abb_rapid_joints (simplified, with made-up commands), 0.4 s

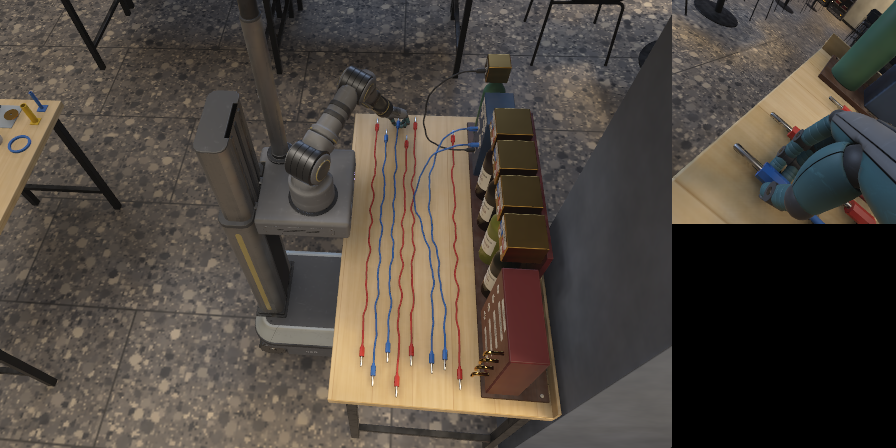R joints -60 66 14 83 92 -40 -39, 313 469 12, 0 17 -98, 100 3 1, 9, tips 13 29 104, 17 51 105, 3 51 104. Torso joints 576. Base. Camera 271 -875 1476, -9 52 -85, 100 8 -5
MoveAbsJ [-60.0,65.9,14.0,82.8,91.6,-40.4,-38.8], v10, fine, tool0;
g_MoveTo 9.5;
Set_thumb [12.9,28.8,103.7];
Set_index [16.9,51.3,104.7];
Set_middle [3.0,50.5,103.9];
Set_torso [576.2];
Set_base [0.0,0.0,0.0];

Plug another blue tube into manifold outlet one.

MoveAbsJ [-58.6,59.7,15.8,88.8,94.8,-42.1,-37.0], v80, fine, tool0;
g_MoveTo 0.0;
Set_thumb [14.0,41.9,98.7];
Set_index [16.8,41.8,101.3];
Set_middle [3.6,44.6,102.5];
